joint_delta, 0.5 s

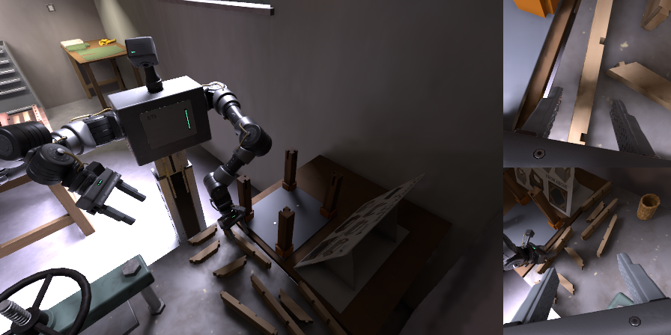R joints 109 56 -75 108 -71 17 -80, 555 -251 1316, 39 55 -73, 82 -58 0, 70. L joints 86 -3 -127 98 -66 -36 25, 515 71 884, 47 10 -87, 20 -98 0, 57. Torso joints 845. Base. Camera 1107 -238 1801, -65 42 -63, 57 82 -4

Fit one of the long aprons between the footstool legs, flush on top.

L429526513389568478360500 B500500500
